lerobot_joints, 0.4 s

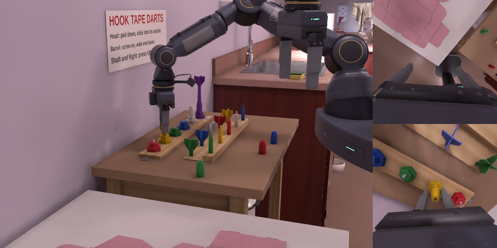R joints 15 57 14 62 -36 63 -173, 612 -287 900, 0 0 -100, -5 100 0, 31. L joints -14 12 -13 93 -18 76 5, 431 270 1140, 0 0 -100, 0 -100 0, 110. Torso joints 570. Camera 781 1034 1266, -17 -95 -26, -98 18 0
{"right_j1.pos": 15.3, "right_j2.pos": 57.5, "right_j3.pos": 14.2, "right_j4.pos": 62.4, "right_j5.pos": -36.0, "right_j6.pos": 63.0, "right_j7.pos": -173.1, "right_grip.pos": 28, "left_j1.pos": -14.2, "left_j2.pos": 11.7, "left_j3.pos": -13.4, "left_j4.pos": 93.4, "left_j5.pos": -17.9, "left_j6.pos": 76.2, "left_j7.pos": 5.5, "left_grip.pos": 100, "t1.pos": 570.4}

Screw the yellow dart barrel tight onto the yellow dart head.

{"right_j1.pos": 15.1, "right_j2.pos": 57.5, "right_j3.pos": 14.0, "right_j4.pos": 62.4, "right_j5.pos": -36.0, "right_j6.pos": 63.0, "right_j7.pos": -172.8, "right_grip.pos": 0, "left_j1.pos": -14.2, "left_j2.pos": 11.7, "left_j3.pos": -13.4, "left_j4.pos": 93.4, "left_j5.pos": -17.9, "left_j6.pos": 76.2, "left_j7.pos": 5.5, "left_grip.pos": 100, "t1.pos": 570.4}
